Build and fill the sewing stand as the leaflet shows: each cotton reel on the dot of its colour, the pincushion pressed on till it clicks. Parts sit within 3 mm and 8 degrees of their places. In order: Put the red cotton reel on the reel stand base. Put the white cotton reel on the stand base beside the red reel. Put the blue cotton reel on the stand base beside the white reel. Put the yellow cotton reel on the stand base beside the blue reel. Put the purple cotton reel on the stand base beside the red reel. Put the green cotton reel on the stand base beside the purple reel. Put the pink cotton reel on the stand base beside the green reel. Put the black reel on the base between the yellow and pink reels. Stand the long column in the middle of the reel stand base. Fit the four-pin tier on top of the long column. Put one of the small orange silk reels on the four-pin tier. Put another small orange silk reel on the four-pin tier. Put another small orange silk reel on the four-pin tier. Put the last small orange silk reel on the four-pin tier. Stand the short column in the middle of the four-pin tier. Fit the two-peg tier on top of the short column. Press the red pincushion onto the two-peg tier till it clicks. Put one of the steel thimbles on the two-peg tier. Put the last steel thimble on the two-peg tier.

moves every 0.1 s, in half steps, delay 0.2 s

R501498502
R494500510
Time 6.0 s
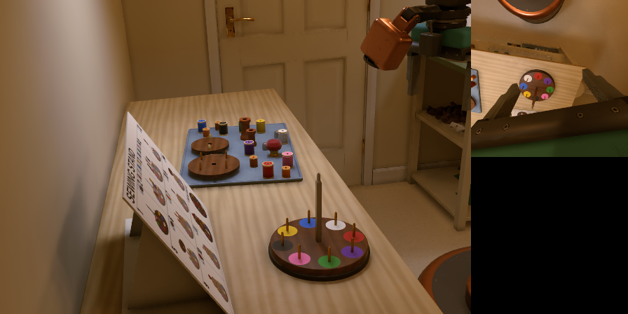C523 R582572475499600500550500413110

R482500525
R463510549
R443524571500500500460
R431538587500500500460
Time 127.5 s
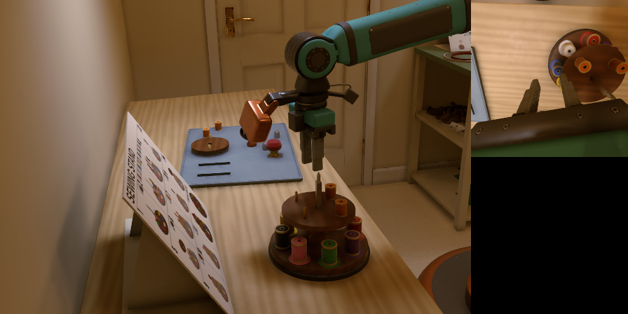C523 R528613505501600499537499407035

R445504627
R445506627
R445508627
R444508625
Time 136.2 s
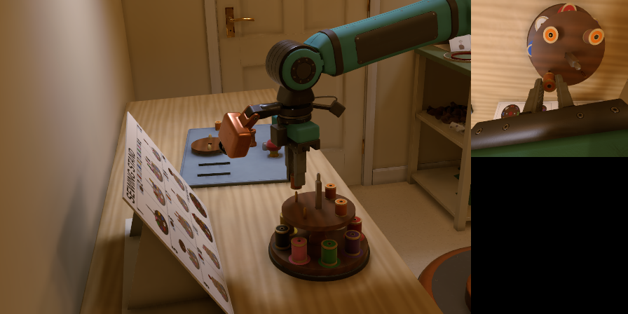C523 R519614485500600500538500407022

R500528500
R500528500
R502524499
R503514501
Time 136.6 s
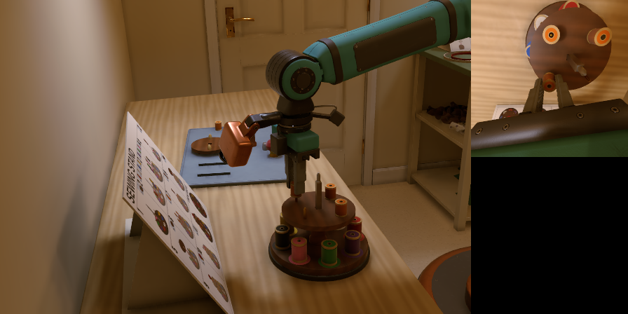C523 R519618485500600500538500407022

R503506501
hold
hold
R502498499500500500513
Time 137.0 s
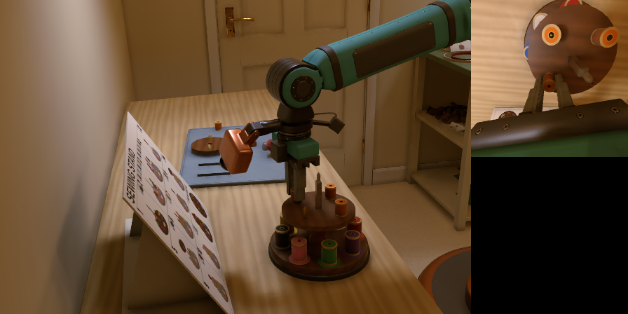C523 R519621485500600500538500407022

hold
hold
hold
R503492501
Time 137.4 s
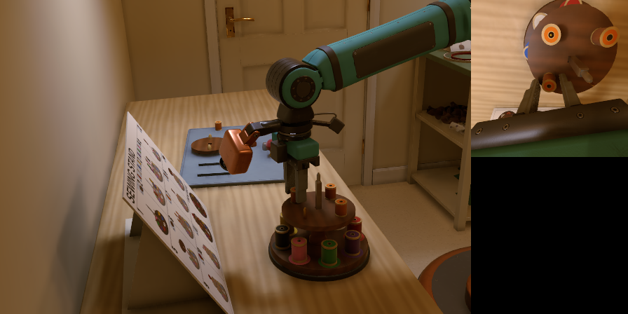C523 R519621485500600500538500407035

R503476501
R501460506
R496454527
R488460554
R479472588
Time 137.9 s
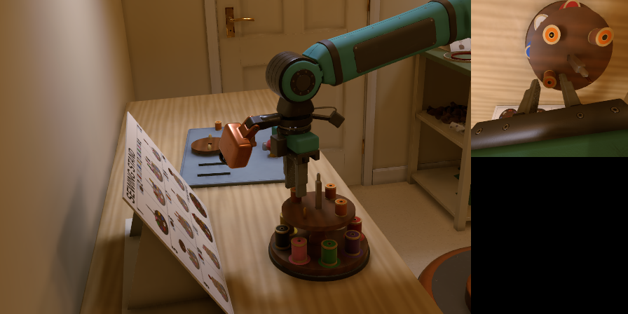C523 R518617486500600500538500407035

R472482610
R469490625500502500500
R469494630
R470498631500504500500
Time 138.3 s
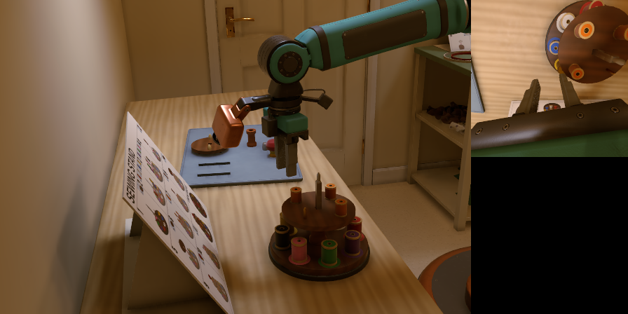C523 R514613501500600500538500407035

R470502631
R467504631
R467504631503502501500
R469506630503504501500
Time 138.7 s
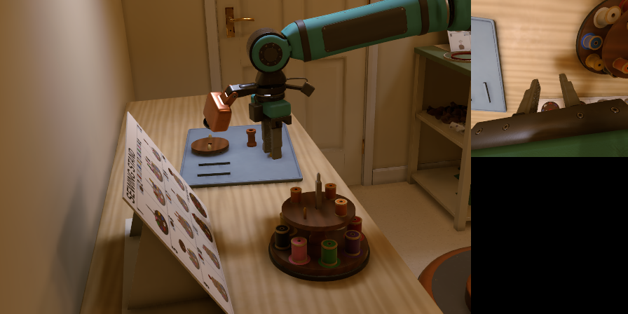C523 R509613523500600499536499407035

R469506630
R469508630
R469508630500502500500
R469510630500504500500
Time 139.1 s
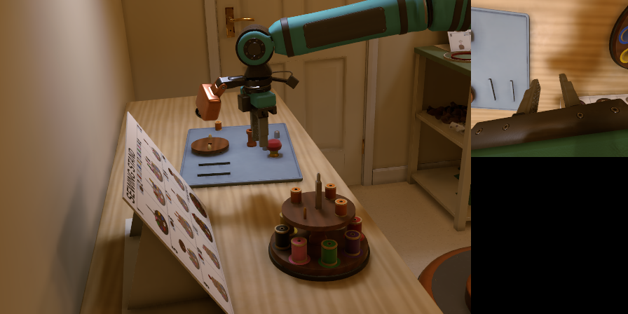C523 R503614546500600500534500406035

R469512630
R469512630503504501500
R469512630
R468512628
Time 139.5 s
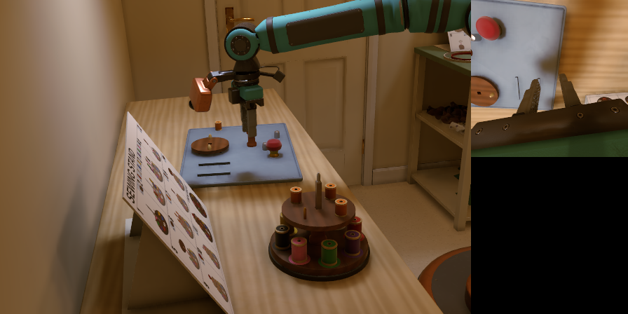C523 R497617569500600499532499405035

R468514628503502501500
R468514628
R469514630500504500500
R471516629
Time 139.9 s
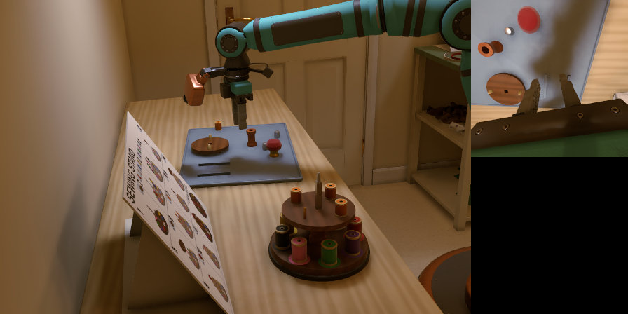C523 R491619591500600500531500405035

R469518630500504500500
R470518627
R470518627503502501500
R470520627503502501500
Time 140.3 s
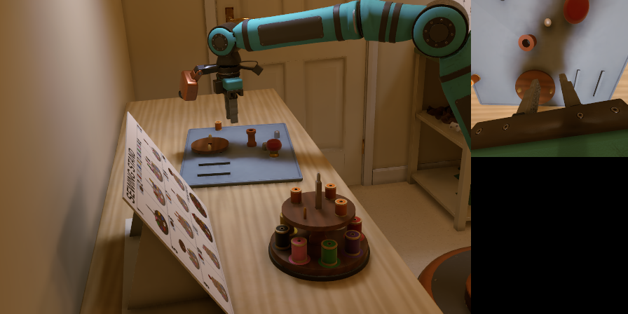C523 R485623614500600499529499404035

R470522627503504501500
R470526627
R470528627
R470532622500502500500
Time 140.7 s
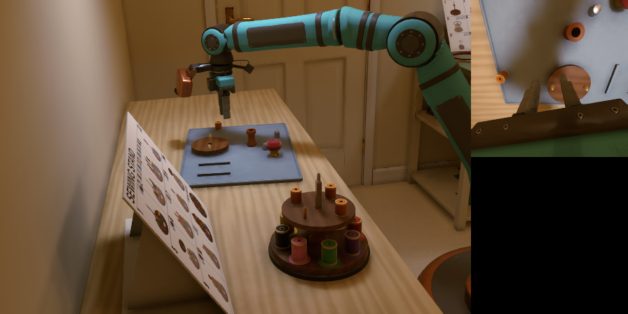C523 R479627636500600500527500404035

R472536614
R481538587
R488532558
R494518528
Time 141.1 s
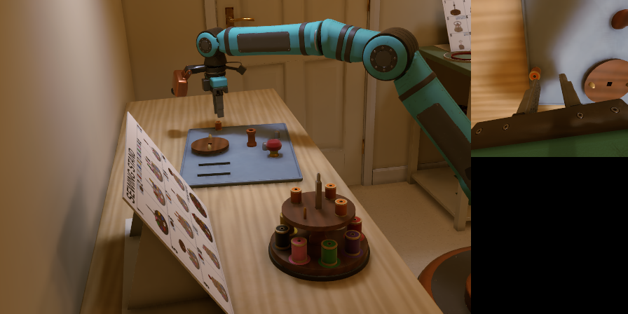C523 R473633658501600499526499403035

R499506512
hold
hold
hold
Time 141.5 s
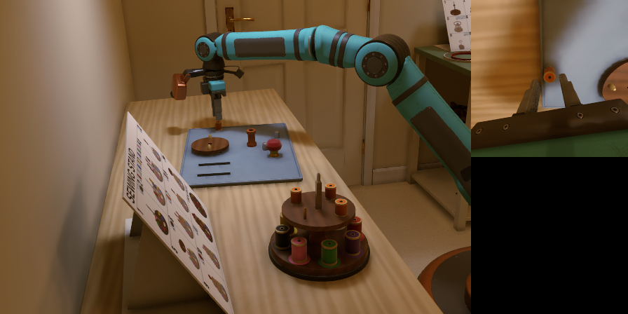C523 R472637663500600500526500403035

R504504498
R504514498501500502500
R504524498
R504528498
R502526499
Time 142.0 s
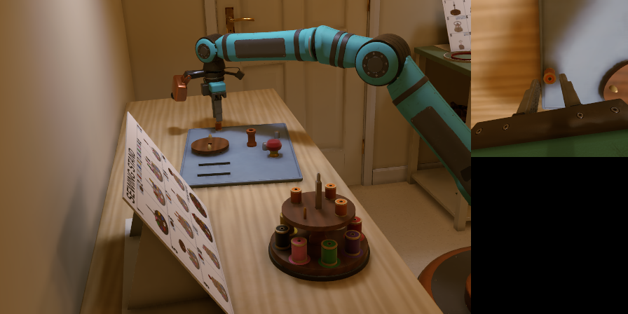C523 R472638663500600500526500403035

R502520499
R502514499
R504506498500500500483
hold
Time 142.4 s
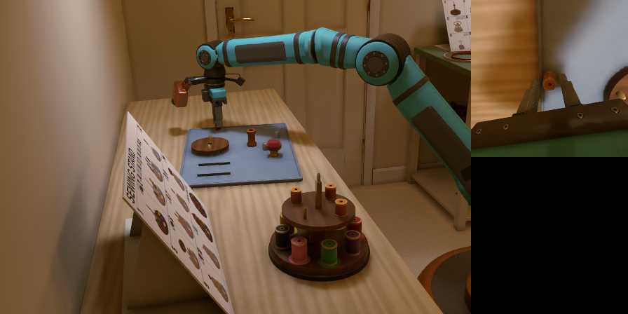C523 R472643663500600500526500403035

hold
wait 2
R503486496500500500494
R503472494
R509456470
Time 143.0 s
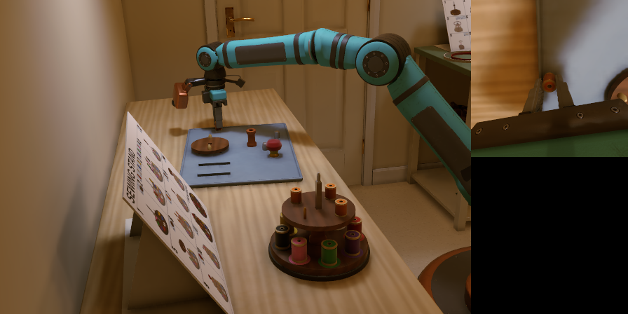C523 R472644663500600500526500403022

R517448439
R525448405
R532450386
R534458376
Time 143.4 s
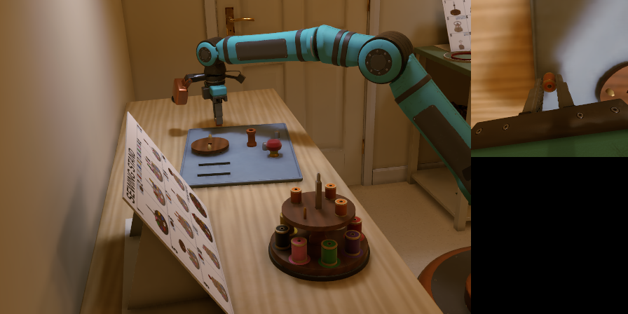C523 R473639658500600500526500403022

R534462373
R534464371
R534466371
R533468369
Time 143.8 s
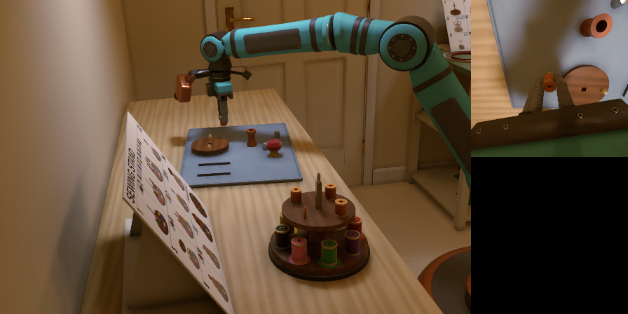C523 R478631638500600501526501403022

R533470369
R535470370
R535470370
R535472370
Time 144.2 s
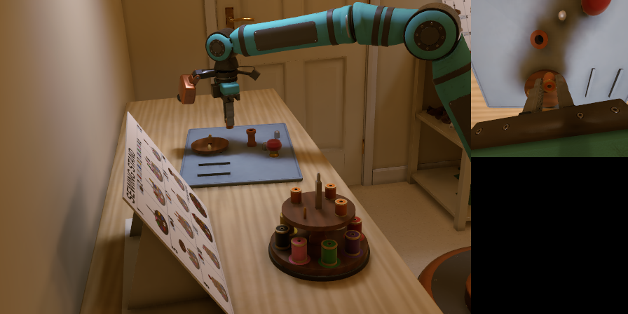C523 R484626615500600501526501403022

R534474371
R534474371
R534474369
R534474369
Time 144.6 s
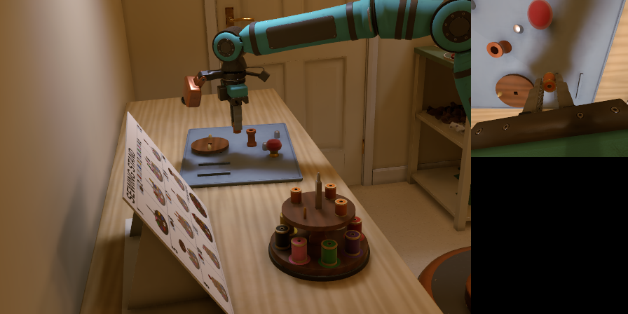C523 R490622593500600501526501403022

R534476369
R535478370
R534478369
R534478369
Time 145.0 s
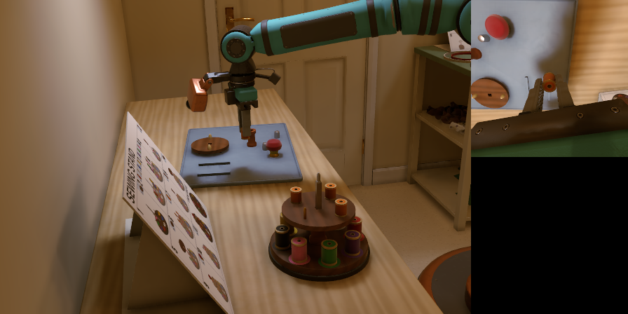C523 R495618570500600501526501403022

R534478369
R535480370
R535480370
R534482369
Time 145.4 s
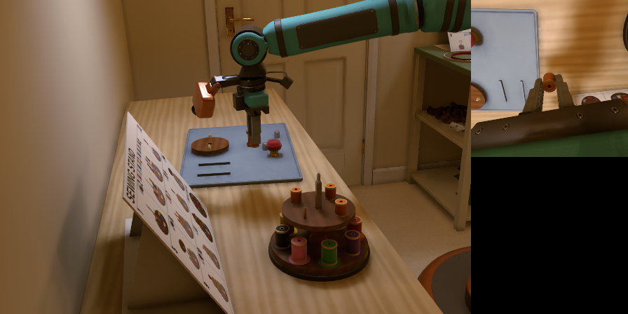C523 R501615547500600501526501403022

R536482368
R534482369
R534484369
R534484369500502500500
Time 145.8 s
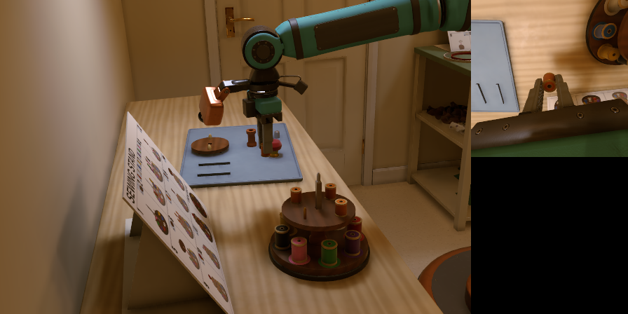C523 R507612525500600501526501403022

R536488368
R536490368
R534492369
R533496369
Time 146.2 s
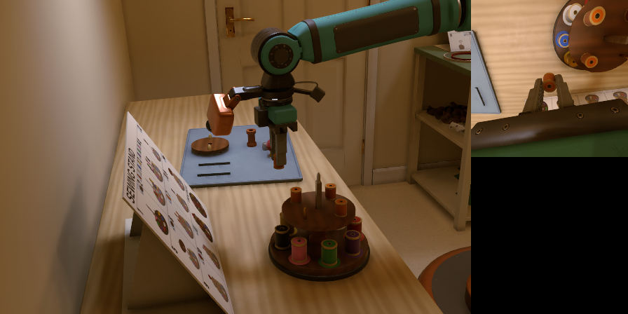C523 R513610502500600501525501403022

R534500371
R529508389
R521514416
R512516450
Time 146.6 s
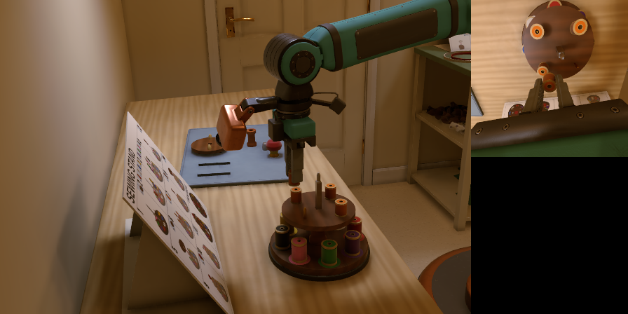C523 R518610479499600501525501403022

hold
hold
hold
hold
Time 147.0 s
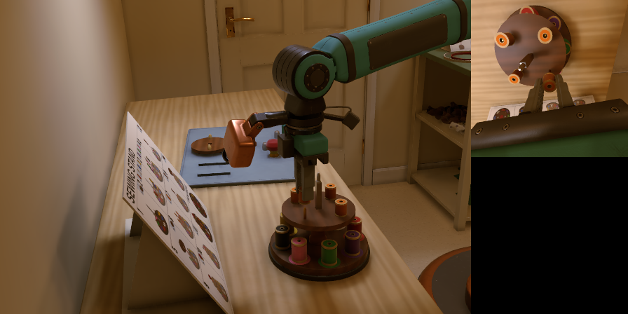C523 R521612468500600501525501403022

R503502501
R503512501
R503518501
R503522501499500498500
R501524502
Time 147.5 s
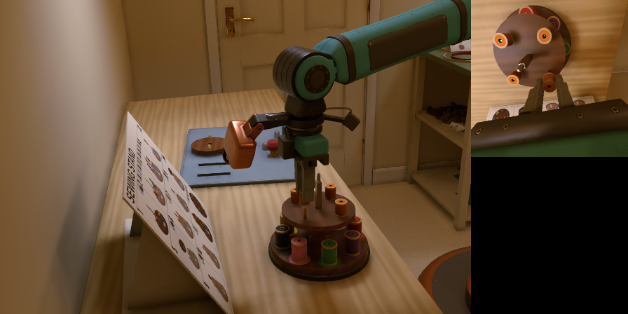C523 R521613468500600500525500403022

R501528502
R500528500
R503524501
R503514501
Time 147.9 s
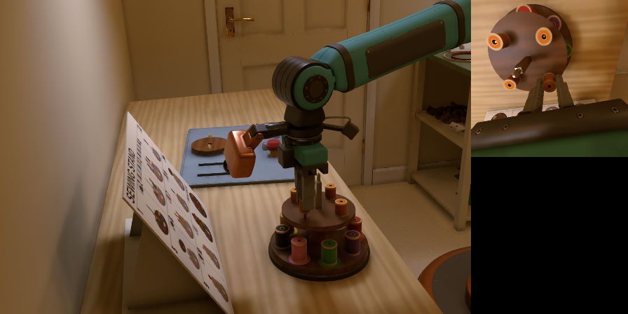C523 R521618468500600500525500403022

hold
hold
R502498499500500500513
hold
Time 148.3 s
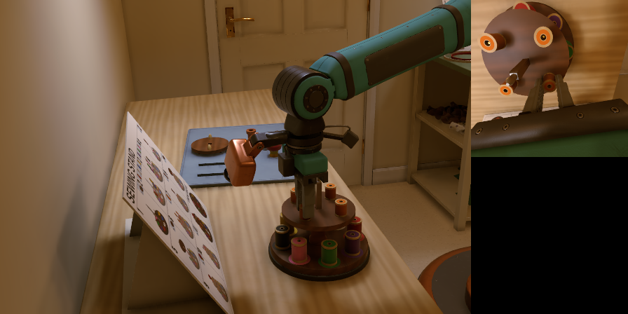C523 R521621468500600500525500403022

hold
hold
hold
R501486502
R501468502
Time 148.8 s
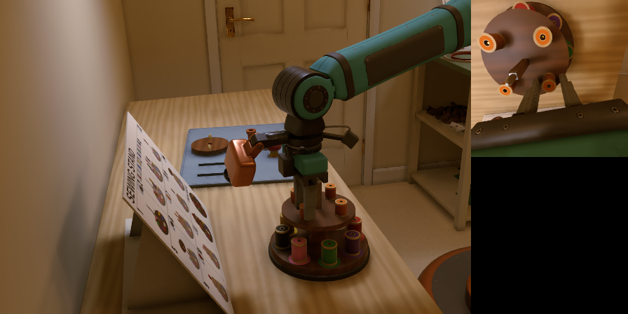C523 R521621468501600500525500403035

R500454516
R497454538
R493462572
R488472601
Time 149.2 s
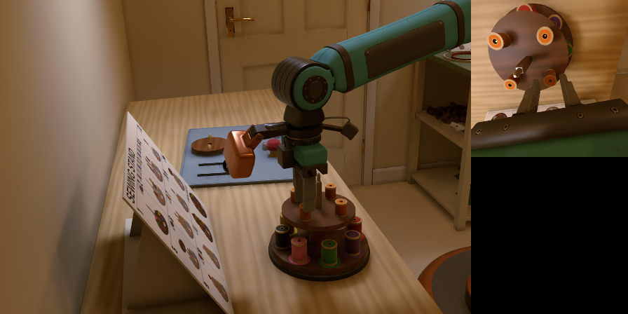C523 R521616469501600500525500403035

R485482621501502502500
R483490629501504502507
R484496631
R484498631500504500500
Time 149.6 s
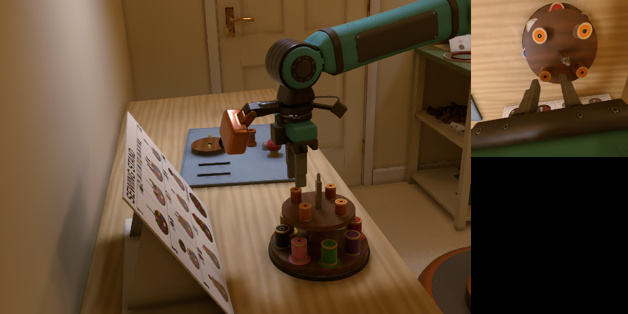C523 R519612486500600500525500403039

R484500633
R484502631
R484504631503502501500
R484506631503504501500
